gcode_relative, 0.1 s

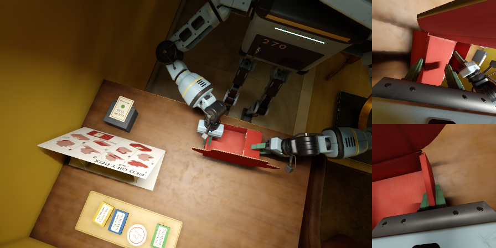R 507 -169 23, 45 5 -89, 13 -99 0, 9. L 474 53 103, 14 -60 -79, 9 -78 61, 56. Base. Camera 753 -184 1074, -27 -10 -96, -35 94 0

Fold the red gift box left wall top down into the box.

T1 G91 G1 X0.0 Y0.0 Z0.0 A0.0 B0.0 C0.0 S0.0
T2 G91 G1 X0.8 Y-0.6 Z-2.8 A4.6 B-1.6 C1.4 S56.2
